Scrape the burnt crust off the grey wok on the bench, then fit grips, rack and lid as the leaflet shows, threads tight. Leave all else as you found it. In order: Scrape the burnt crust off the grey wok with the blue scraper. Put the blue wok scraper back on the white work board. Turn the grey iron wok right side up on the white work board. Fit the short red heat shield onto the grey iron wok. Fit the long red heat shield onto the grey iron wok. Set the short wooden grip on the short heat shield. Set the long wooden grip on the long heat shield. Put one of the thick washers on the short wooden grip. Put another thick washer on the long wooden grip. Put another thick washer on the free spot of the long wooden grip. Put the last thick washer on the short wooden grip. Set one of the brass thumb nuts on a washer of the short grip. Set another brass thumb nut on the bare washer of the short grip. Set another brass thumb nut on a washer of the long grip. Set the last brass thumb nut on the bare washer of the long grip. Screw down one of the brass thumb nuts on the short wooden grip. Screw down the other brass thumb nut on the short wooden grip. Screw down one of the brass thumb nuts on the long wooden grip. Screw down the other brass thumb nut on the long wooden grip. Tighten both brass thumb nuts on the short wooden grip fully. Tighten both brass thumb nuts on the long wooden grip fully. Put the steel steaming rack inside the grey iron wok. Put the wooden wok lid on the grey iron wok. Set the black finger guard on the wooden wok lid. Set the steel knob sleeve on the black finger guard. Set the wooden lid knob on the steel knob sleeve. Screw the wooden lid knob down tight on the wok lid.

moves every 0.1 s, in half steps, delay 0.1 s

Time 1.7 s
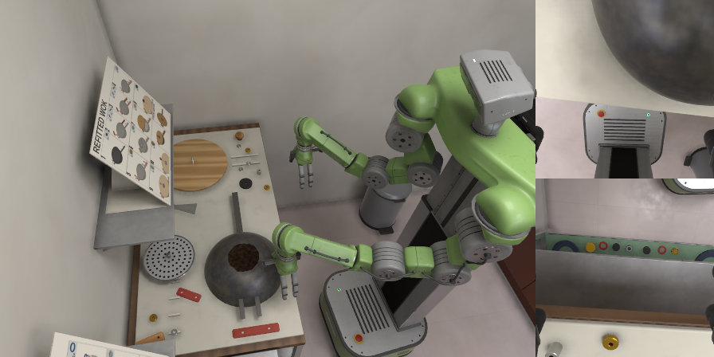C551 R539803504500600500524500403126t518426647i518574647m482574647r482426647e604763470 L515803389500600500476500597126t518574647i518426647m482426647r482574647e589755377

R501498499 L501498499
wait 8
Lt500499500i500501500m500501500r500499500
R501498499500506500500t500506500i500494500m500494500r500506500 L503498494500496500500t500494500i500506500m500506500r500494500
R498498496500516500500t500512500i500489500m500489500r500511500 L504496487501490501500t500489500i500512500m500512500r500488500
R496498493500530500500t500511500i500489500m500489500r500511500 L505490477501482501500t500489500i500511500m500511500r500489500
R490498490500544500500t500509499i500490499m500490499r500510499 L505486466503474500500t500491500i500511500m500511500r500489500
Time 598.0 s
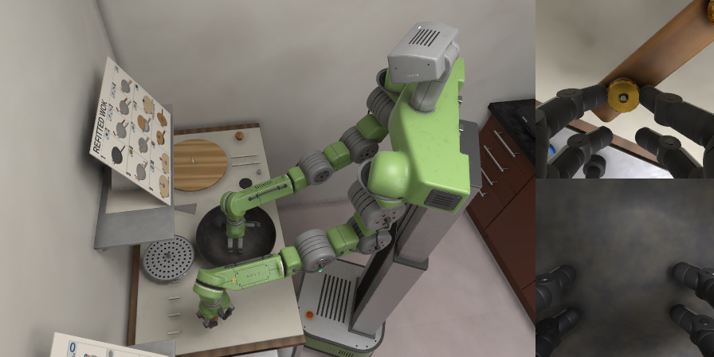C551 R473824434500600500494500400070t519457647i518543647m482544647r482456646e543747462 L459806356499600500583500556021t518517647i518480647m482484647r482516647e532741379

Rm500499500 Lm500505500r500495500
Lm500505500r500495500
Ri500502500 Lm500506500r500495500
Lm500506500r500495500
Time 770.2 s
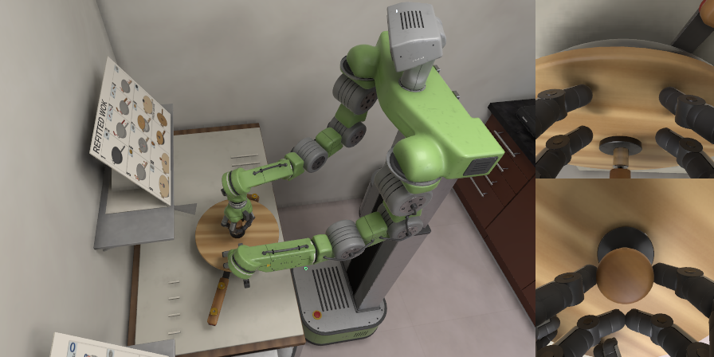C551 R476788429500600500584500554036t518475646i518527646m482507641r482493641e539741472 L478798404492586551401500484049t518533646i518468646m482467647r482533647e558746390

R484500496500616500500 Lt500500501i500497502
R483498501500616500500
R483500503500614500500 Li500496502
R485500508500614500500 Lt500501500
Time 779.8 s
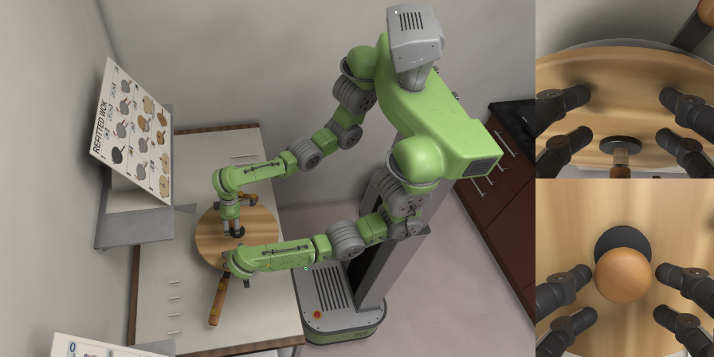C551 R469789431501600500530500405046t519468647i518531646m482531647r482469646e534740471 L478798404492586551401500484050t518533646i518467646m482467647r482533647e558746390

R511500486499386501500
R512498490499384501500
R517500491500384500500
R518500495500386500500
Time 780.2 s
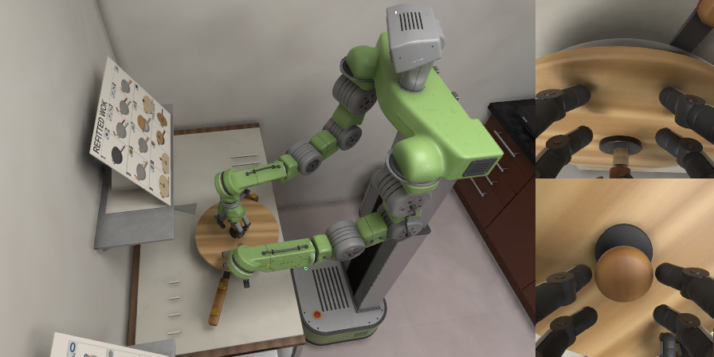C551 R472789428500600500590500456046t519468647i518531646m482531647r482469646e534743470 L478798404492586551401500483050t518533646i518467646m482467647r482533647e558746390

R517500497500386500500
R518500501500386500500
R519500504500384500500
R517500508499384501500
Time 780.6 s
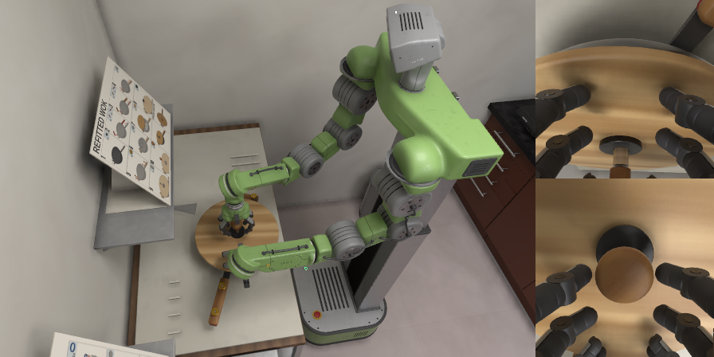C551 R475789428500600500597500525046t519468647i518531646m482531647r482469646e536746470 L478798404492585551401500483050t518533646i518467646m482467647r482533647e558746390

R514500511499388501500t500503500i500498501m500497500r500502501e512510508
R512498511500404500500t500509500i500492501m500495500r500508501e509504508 Li500498502
R507498510500424500500t500506500i500494500m500495500r500510500e506504505
R506500505500456500500i500499500m500495500r500506500e503508503
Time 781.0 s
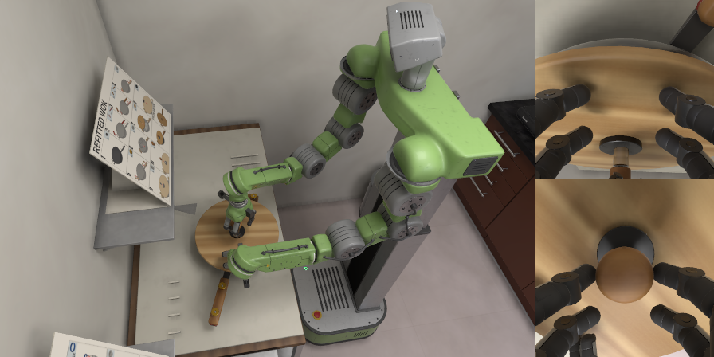C551 R477789430500600500555500584039t519473647i518528648m482527647r482474647e538749471 L478798404492586551401500484050t518533646i518467646m482467647r482533647e558746390

R501500501t500500499i500500499m500495500r500504500e500502500
Rt500503499i500496499m500498500e500500500
Rt500508498i500487497m500492498r500509497
Rt500513496i500480494m500486495r500515494
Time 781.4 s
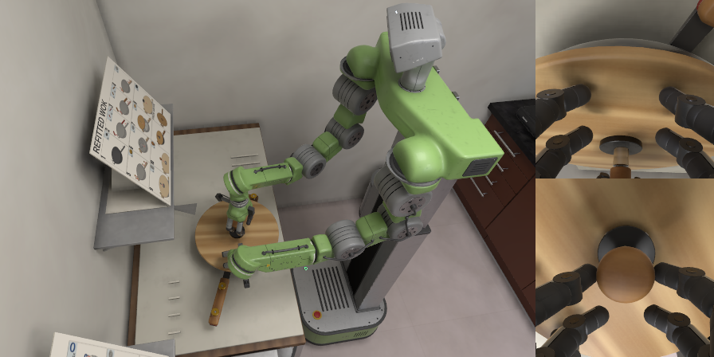C551 R478789430500600500544500590039t519474647i518528647m482523647r482479647e538749472 L478798404492586551401501483050t518533646i518467647m482467647r482533647e558746390

R500498500500518500500t500516495i500476492m500483493r500518493
R497498497500544500500m500488495r500512495
R493498493500574500500t500516495i500476492r500506498
R491498492500596500500m500497499
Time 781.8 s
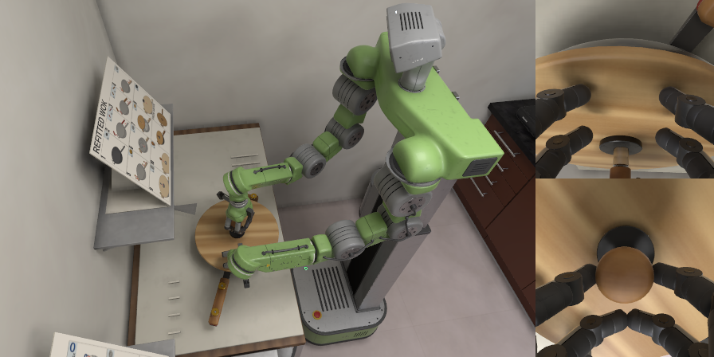C551 R477789429500600500567500574036t519475647i518526647m482508641r482495641e538748471 L478798404492585551401501483050t518533646i518467647m482467647r482533647e558746390

R487498493500610500500
R486498495501614499500
R484498499501614499500e487480496
R484498502500616500500e487484496
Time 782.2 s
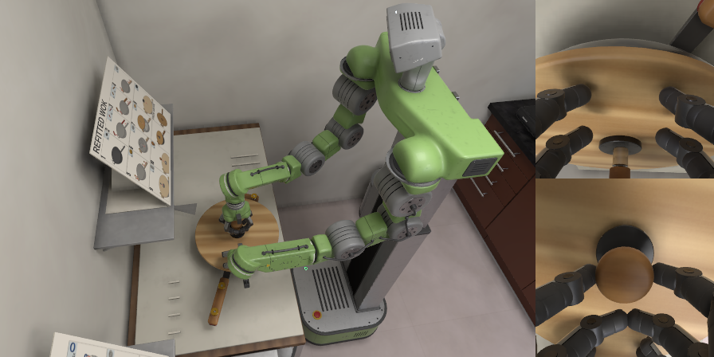C551 R474789428501600500600499505036t519475647i518526647m482508641r482495641e536743470 L478798404492585551401501483050t518533646i518467647m482467647r482533647e558746390

R483498506500616500500
R485498508500616500500
R488498510500614500500 Li500497501
R489498514500614500500
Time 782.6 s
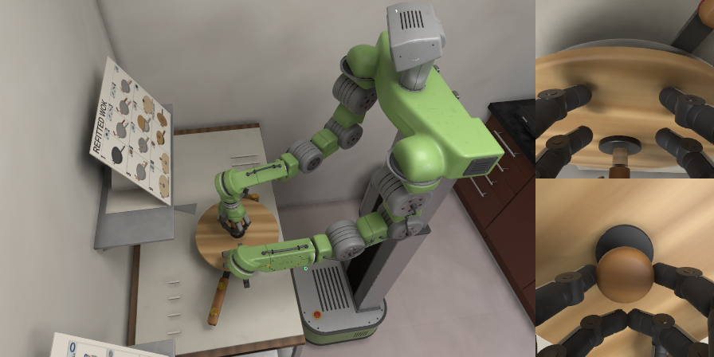C551 R471789429500600500572500431036t519475647i518526647m482508641r482495641e535739470 L478798404492586551401500484049t518533646i518467647m482467647r482533647e558746390

R492498517500614500500
R495498517500616500500
R499498518500616500500 L506512503
R503498517499616499500
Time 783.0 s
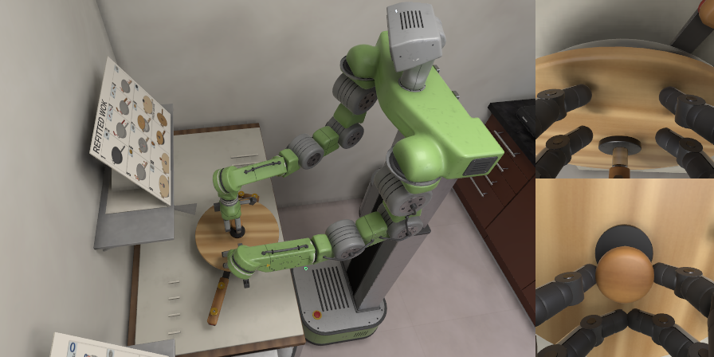C551 R469789433500600500499500400036t519475647i518526647m482508641r482495641e535736472 L478798404492586551401500484050t518533646i518467646m482467647r482533647e558746390

R506498517499614499500e506490508
R509498514500614497500 Li500496502
R512498514501614499500
R514498511500616500500
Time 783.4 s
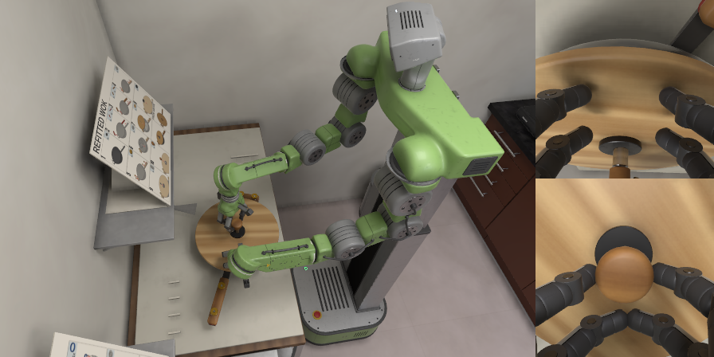C551 R471789435501600500435500424036t519474647i518526647m482508641r482495641e536734474 L478798404492586551401500484050t518533646i518467646m482467647r482533647e558746390

R517498508500616500500e516492509
R517498505500616500500i500478493e513502507
R516498501500604500500t500508498i500489497m500498499r500501499e510506504
R513498498500586500500t500499500i500500501m500501500r500499500e509508503
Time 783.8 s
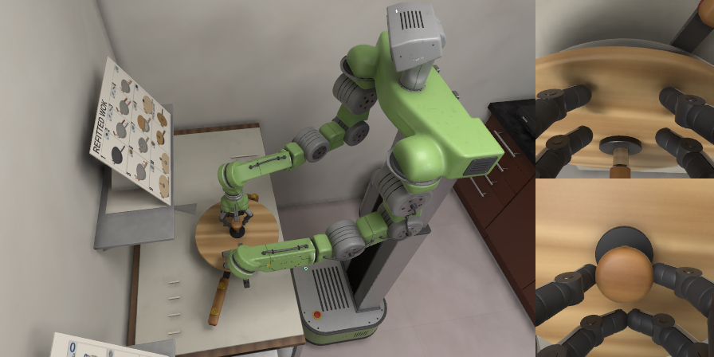C551 R474789437500600500400500495036t519474647i518526647m482508641r482495641e540732476 L478798404492586551401500484050t518533646i518467646m482467647r482533647e558746390

R510498498500556500500i500501500e504506501
R506500500500526500500t500499499i500501499m500502500r500498500e501502501
R499500501500490500500t500498500i500502499m500502500r500498500
R494500503500458500500t500497500i500503500m500504501r500497501
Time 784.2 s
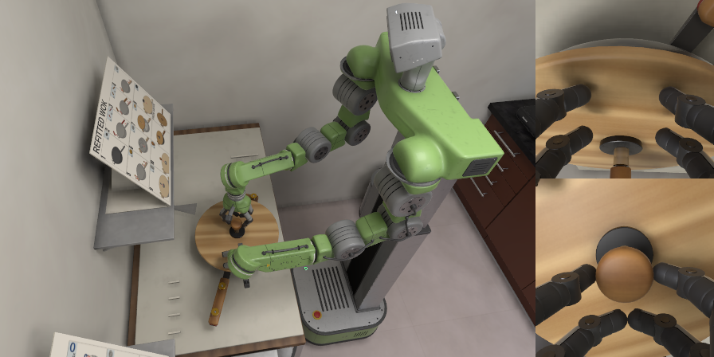C551 R475789437500600500404500528040t519472646i518529647m482510641r482493641e541733476 L478798404492586551401501483050t518533646i518467646m482467647r482533647e558746390

R490500502500426500500t500494500i500506500m500515503r500485503
R486500500500402500500t500496500i500503500m500516504r500480504
R484500496500390500500t500499500i500500499m500514504r500482504
R484500493500386500500t500502500i500498500m500508502r500489502
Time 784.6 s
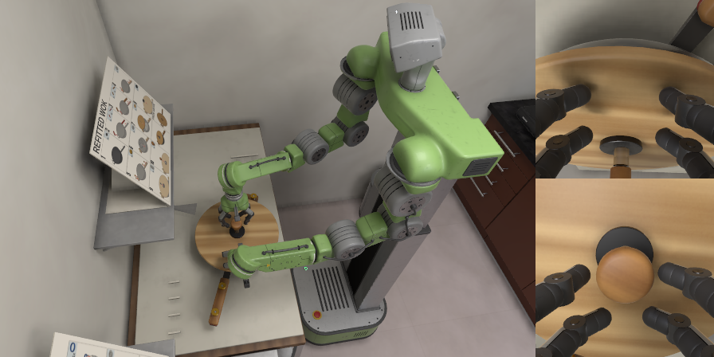C551 R472789437500600500407500463049t519467647i518532647m482526646r482475645e538735475 L478798404492586551401500483050t518533646i518467646m482467647r482533647e558746390

R487500491500384500500m500505501r500494501
R490500488500386500500
R492500485499386501500
R494498483499384501500
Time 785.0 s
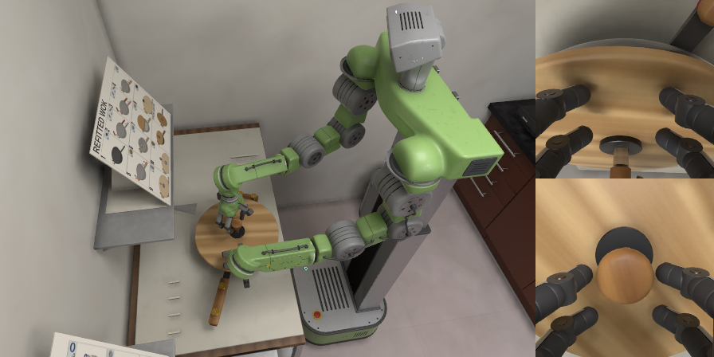C551 R470789434500600500453500412046t519469647i518531647m482530646r482470646e536737473 L478798404492586551401501483050t518533646i518467647m482467647r482533647e558746390

R498498484500384500500m500501500
R502498483500386500500
R507500484500386500500
R509500484499386501500
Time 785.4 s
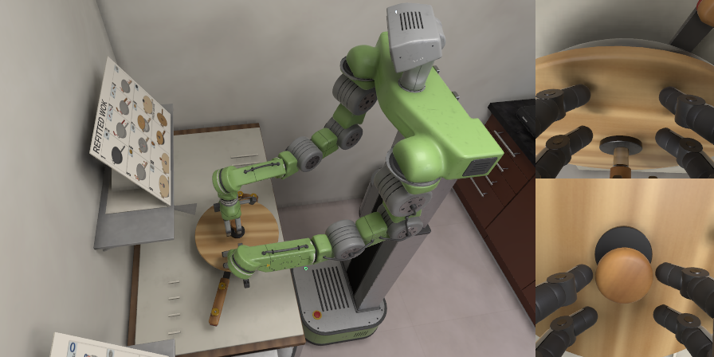C551 R470789431500600500532500405046t519469647i518531647m482531646r482470646e534739471 L478798404492586551401501483050t518533646i518467647m482467647r482533647e558746390

R512500487499384501500
R515500490500384500500
R515500492500386500500
R517498494500386500500
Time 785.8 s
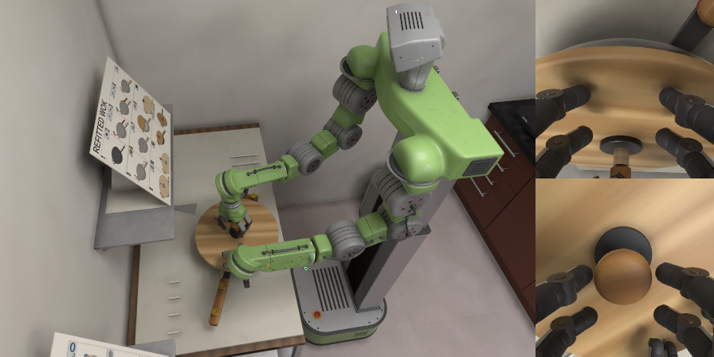C551 R472789428500600500595500467046t519469647i518531647m482531646r482470646e535744470 L478798404492586551401501483050t518533646i518467647m482467647r482533647e558746390

R518500498500386500500
R519500504500386500500
R517500508500384500500
R516498509499384501500i500499500
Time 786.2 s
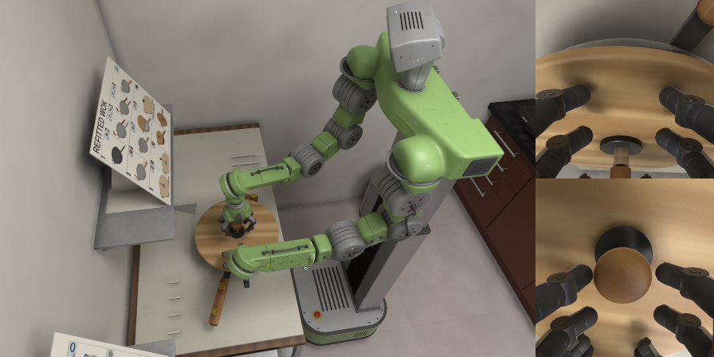C551 R476789428500600500593500537046t519469647i518531647m482531646r482470646e536747470 L478798404492585551401501483050t518533646i518467647m482467647r482533647e558746390

R513500509499396501500t500506500i500493500m500494500r500505500e510510507
R509500511500416500500t500511500i500494500m500490500r500510500e507504507 Li500498502
R506500508500444500500t500505500i500494500m500495500r500506500e504502504
R504502504500474500500t500499499i500499499m500495500r500504500e501504501
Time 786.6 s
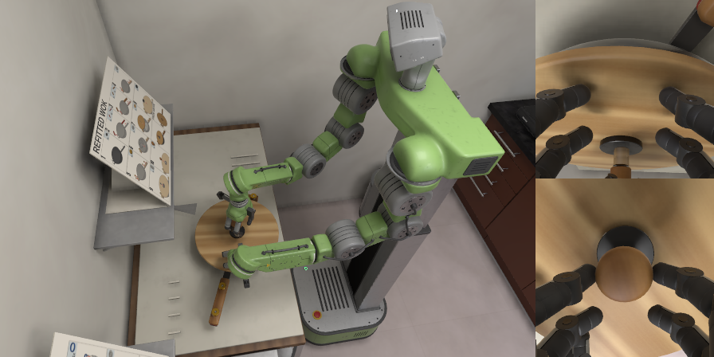C551 R478789430500600500547501589038t519474647i518528647m482524646r482477646e538749472 L478798404492586551401501483050t518533646i518467647m482467647r482533647e558746390

Rt500505498i500494498m500497499r500502499
Rt500512497i500487496m500489497r500510497
Rt500517495i500480494m500483494r500517494
R499500499500518500500t500517495i500478493m500484494r500516494
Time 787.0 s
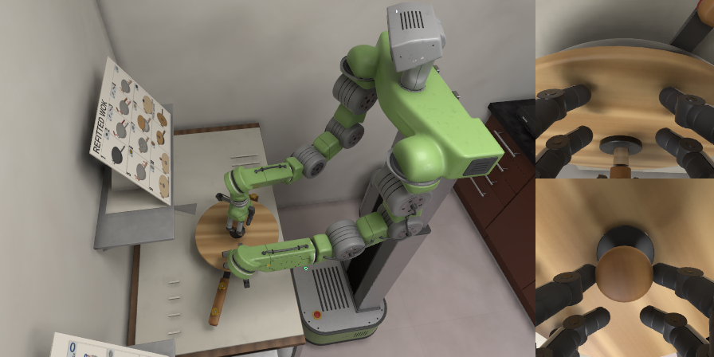C551 R478789430500600500544500590036t519475646i518527646m482514644r482486643e539750472 L478798404492586551401501483050t518533646i518467647m482467647r482533647e558746390

R496498496501544499500m500491496r500509496
R493498493501574499500m500497499r500503499
R488500492500596500500 Li500497501
R486500492500610500500
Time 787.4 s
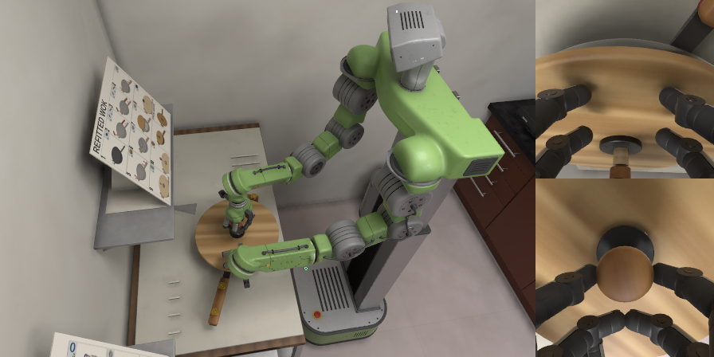C551 R477789429500600500573500568035t519475646i518526646m482507641r482493641e538747471 L478798404492585551401501483050t518533646i518467647m482467647r482533647e558746390

R484500496500614500500e489482495
R483500498500616500500e487486493
R483500501500616500500
R485500505500616500500
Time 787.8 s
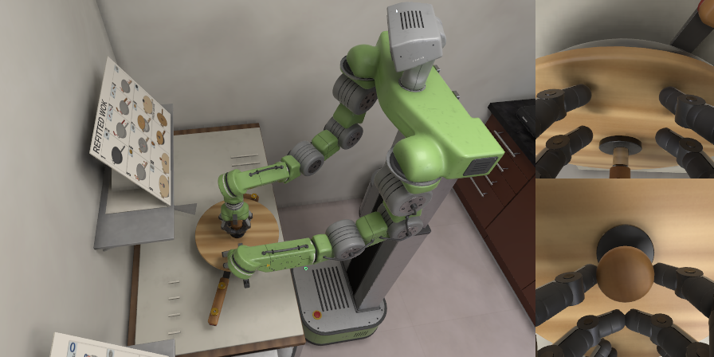C551 R473789428500600500600500495035t519475646i518527646m482507641r482493641e536744470 L478798404492586551401501483050t518533646i518467646m482467647r482533647e558746390

R486500509500614500500
R486500512500614500500
R489500514500616500500
R493500516500616500500
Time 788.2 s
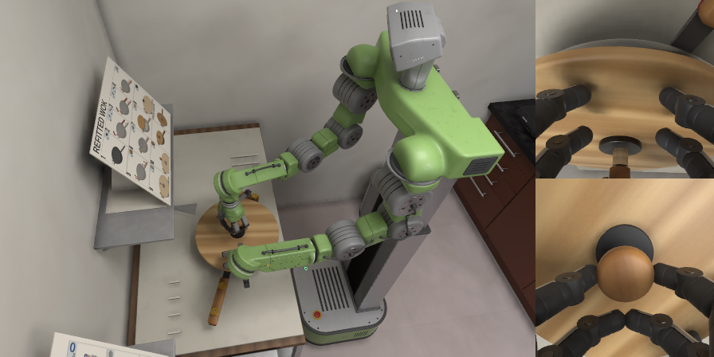C551 R470789430500600500557500418035t519475646i518526646m482507641r482493641e534738471 L478798404492586551401500484050t518533646i518467646m482467647r482533647e558746390

R496500516500614500500
R498500517500614500500
R503500517500614500500
R506500517500614500500
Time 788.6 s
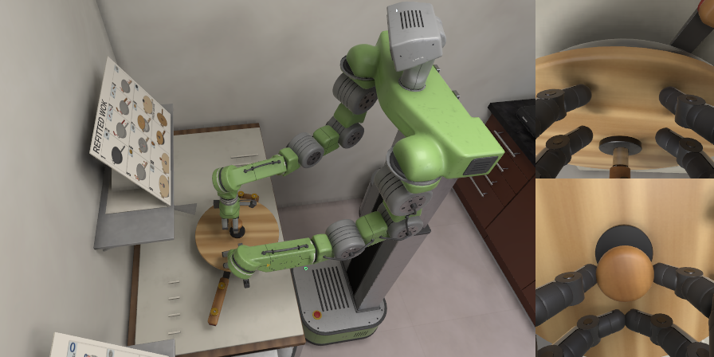C551 R469789433500600500490500401035t519475646i518526646m482507641r482493641e535735472 L478798404492586551401500484050t518533646i518467646m482467647r482533647e558746390

R509500514500616500500e510492510
R510500512500616500500
R513500509500616500500 Li500496502
R516500507500614500500e514494508
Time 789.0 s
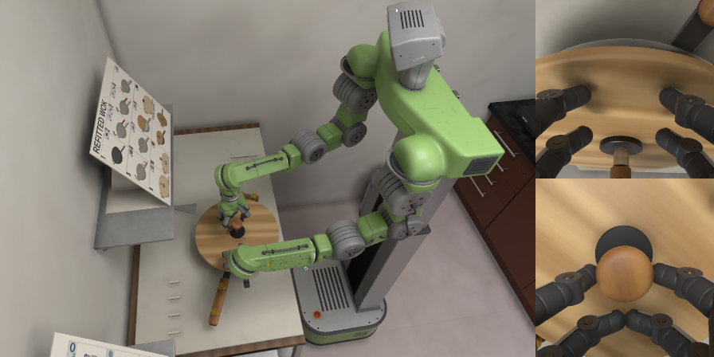C551 R471789436500600500415500447035t519475647i518526646m482507641r482493641e538732475 L478798404492586551401500484050t518533646i518467646m482467647r482533647e558746390

R519500504500616500500t500515496i500480494e514502508
R516500501500604500500t500507498i500490498m500499500r500501500e511506505
R514500500500586500500t500499500i500499500m500501500r500499500e509506503
R508500500500556500500i500501500e504506501 Li500497502
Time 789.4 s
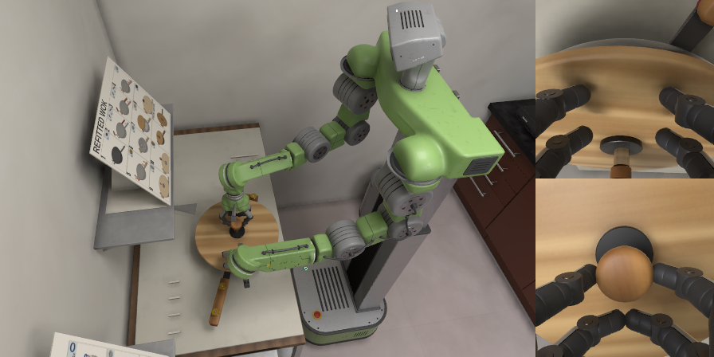C551 R475789437500600500401500517037t519474647i518527647m482507641r482492641e541733476 L478798404492586551401500484050t518533646i518467647m482467647r482533647e558746390

R504500498500526500500t500499500i500501500m500502500r500498500
R499500501500490500500t500498500i500502500m500503500r500498500
R493500502500458500500t500497500i500503500m500504501r500496501
R489500500500426500500t500494499i500506499m500515503r500485503
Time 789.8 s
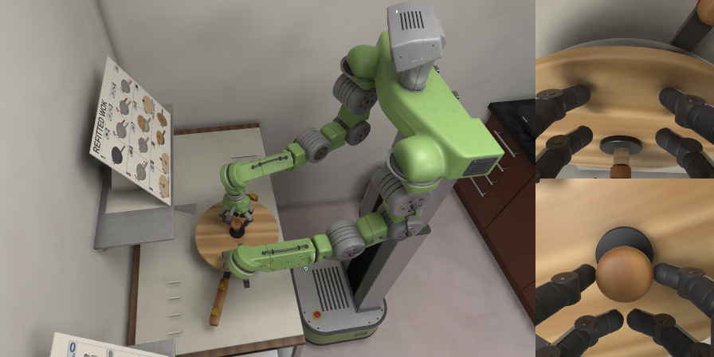C551 R475789437500600500402500521041t519472647i518529647m482509641r482491641e541733476 L478798404492586551401500483050t518533646i518466647m482467647r482533647e558746390

R484500499500402500500t500497500i500504500m500517504r500483504
R486500498500390500500t499500500i500501500m500515504r500485504
R486500495500386500500t500502500i500498500m500510502r500491502
R487500491499386501500t500501500r500495501
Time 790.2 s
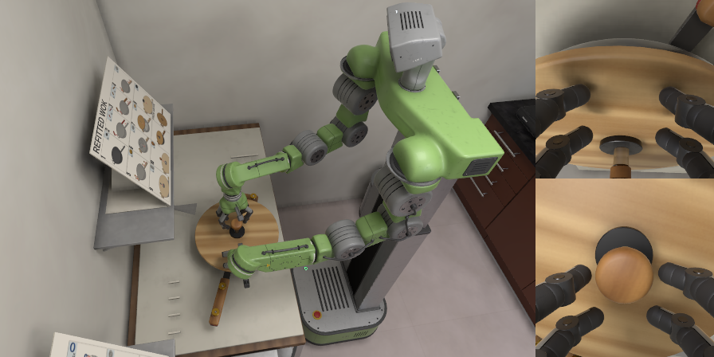C551 R471789436500600500416500446048t518469647i518532647m482528646r482472646e537736474 L478798404492586551401501483051t518533646i518466647m482467647r482533647e558746390

R488500489499384501500r500497501 Li500498501
R492498485500384500500m500502501
R494498483500386500500
R498500482500386500500
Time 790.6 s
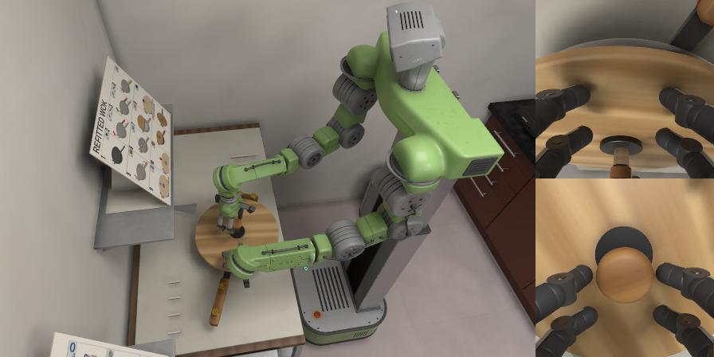C551 R469789433500600500482500402046t518469647i518531646m482531647r482470647e534738472 L478798404492586551401501483050t518533646i518466646m482467647r482533647e558746390

R502500483499386501500
R507500484499384501500
R509500487500384500500 Li500499502
R512498487500384500500
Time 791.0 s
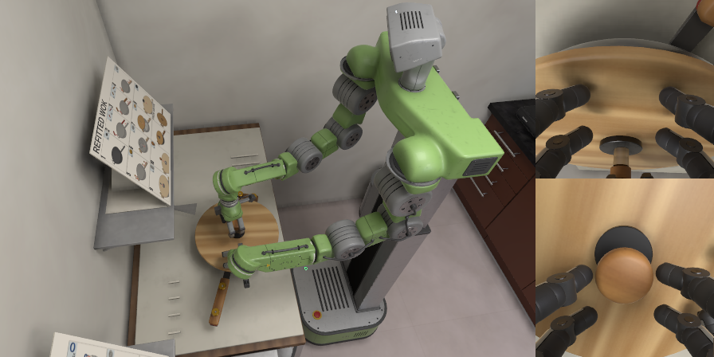C551 R470789430500600500551500414046t518469647i518531646m482531647r482469647e534741471 L478798404492586551401501483051t518533646i518466646m482467647r482533647e558746390

R514498488500386500500
R517500491499386501500
R518500495499386501500
R518500501500386500500
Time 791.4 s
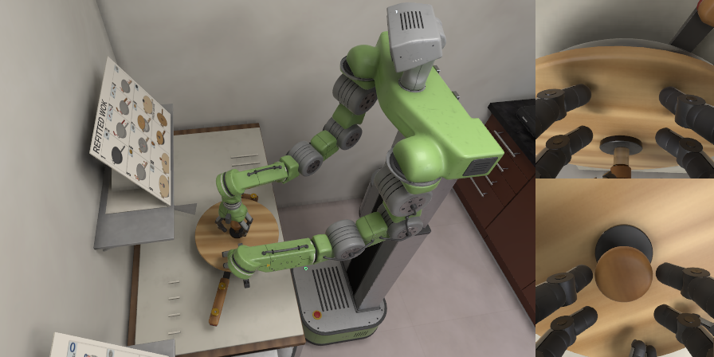C551 R473789428500600500597500477046t518469647i518531646m482531647r482469647e535744470 L478798404492586551401501483050t518533646i518467647m482467647r482533647e558746390

R519500504500386500500
R516500507500386500500
R516502509500386500500m500499500
R513500509500396500500t500506500i500494500m500493500r500506500e510512507 Li500498501
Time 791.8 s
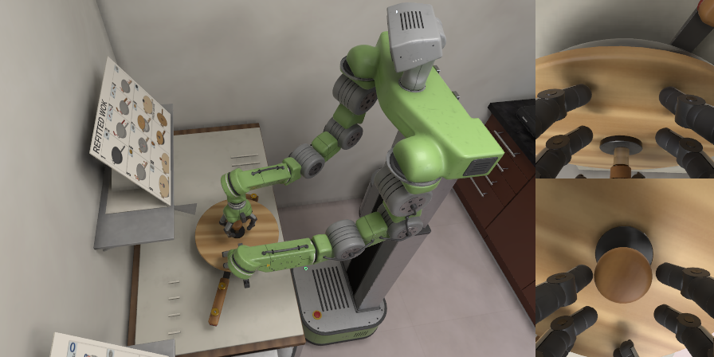C551 R477789429500600500578500563046t518469647i518531646m482531647r482469647e537749471 L478798404492586551401501483050t518533646i518467647m482467647r482533647e558746390

R510500510500414500500t500511500i500489500m500489500r500510500e507506507
R506498508500444500500t500504499i500494499m500494499r500506499
R503500506500474500500t500507497i500488496m500489496r500511496
Rt500513495i500481493m500485493r500516494
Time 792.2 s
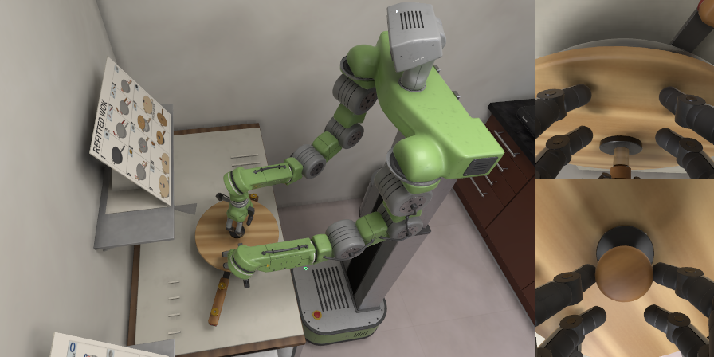C551 R478789430500600500545500589038t518473647i518527647m482522646r482477646e538750472 L478798404492586551401501484050t518533646i518467646m482467647r482533647e558746390

Ri500482494m500486495
Rt500516496i500480494m500490497r500510497
R499498499500516500500
R496498493500542500500m500498500
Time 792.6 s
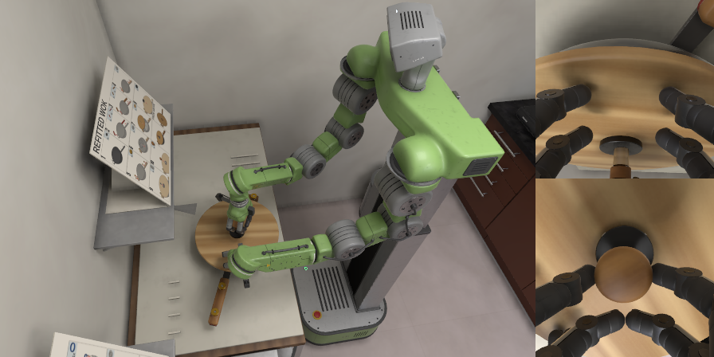C551 R478789430500600500545500589036t518474646i518526646m482507641r482493641e538750472 L478798404492586551401500483050t518533646i518467646m482467647r482533647e558746390

R491498492500574500500r500501500
R490498490500598500500 Li500497502
R486498492500610500500
R484498493500614500500
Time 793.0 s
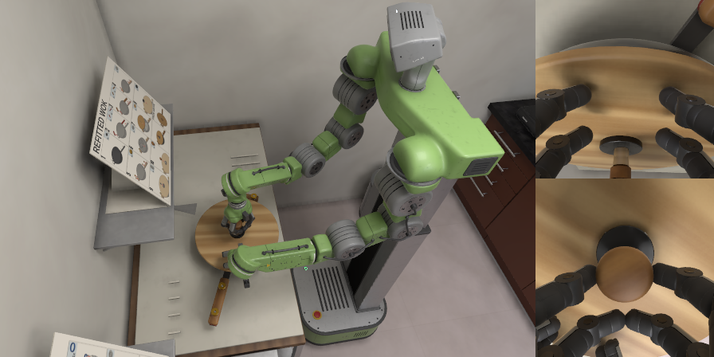C551 R476789428501600500590500544036t518475647i518526646m482507641r482493641e537746470 L478798404492586551401500483050t518533646i518467646m482467647r482533647e558746390

R483498498500616500500
R484500502500616500500
R485500505500616500500
R485498508500614500500
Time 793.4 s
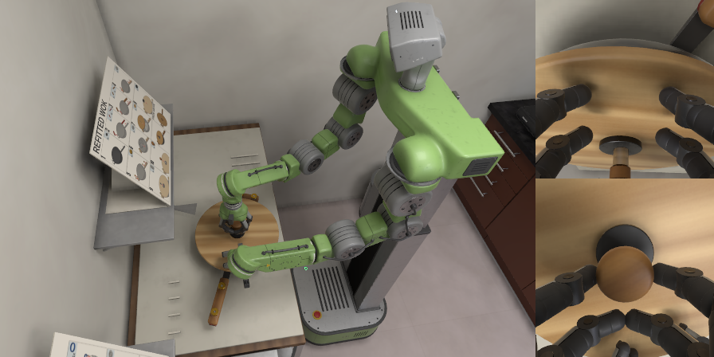C551 R472789428500600500594500465036t518475647i518526646m482507641r482493641e535741470 L478798404492586551401501484050t518533646i518467647m482467647r482533647e558746390

R486498512500614500500e493486502
R489500514500614500500e493490502
R493500516500616500500
R495500517500616500500
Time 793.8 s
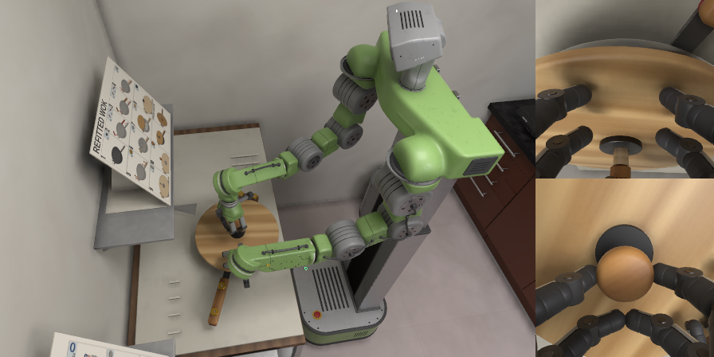C551 R470789430500600500548500413036t518475647i518526646m482507641r482493641e534739471 L478798404492586551401501484049t518533646i518467647m482467647r482533647e558746390

R499500518501616499500
R503500517501614499500
R506500517500614500500
R509500514500614500500 Li500496501
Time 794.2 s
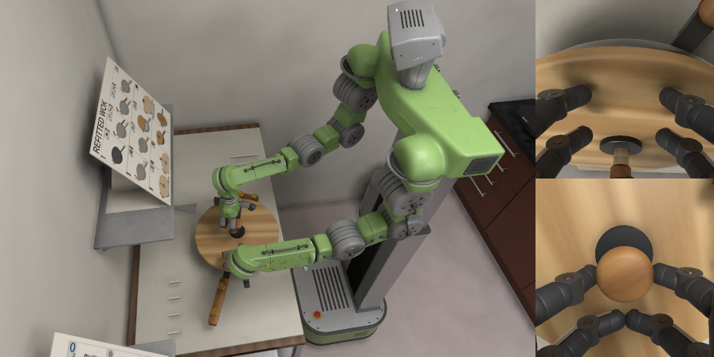C551 R469789434500600500470500405036t518475647i518526646m482507641r482493641e535735472 L478798404492586551401500484049t518533646i518467647m482467647r482533647e558745390

R512500514500616500500
R514500511500616500500
R516500507500616500500e514496508 Li500496502
R517500505500614500500t500514496e513506507
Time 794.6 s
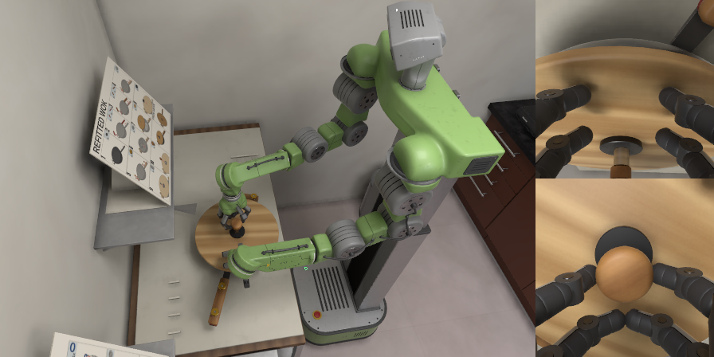C551 R472789437500600500406500466035t518475647i518526646m482507641r482493641e539731475 L478798404492586551401500484050t518533646i518467646m482467647r482533647e558746390

R516500501500604500500t500507498i500490498r500501500e510510504
R514500500500586500500t500499500i500499500m500501500r500499500e509508503
R510500498499556499500t500499500i500501500e504506501
R504500498499526499500t500499500i500502500m500502500r500498500e500502500
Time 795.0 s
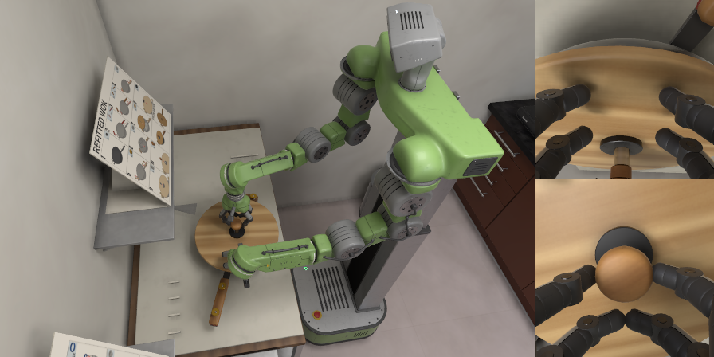C551 R475789437500600500402500522038t518473647i518527647m482508641r482492641e541733476 L478798404492586551401500484050t518533646i518467646m482467647r482533647e558746390

R499500501500490500500t500498500i500502500m500503500r500497500
R494500503500458500500t500497500i500503500m500504501r500496501
R490500502500426500500t500494500i500505500m500515504r500485504
R484498499500402500500t500497500i500503500m500517504r500483504
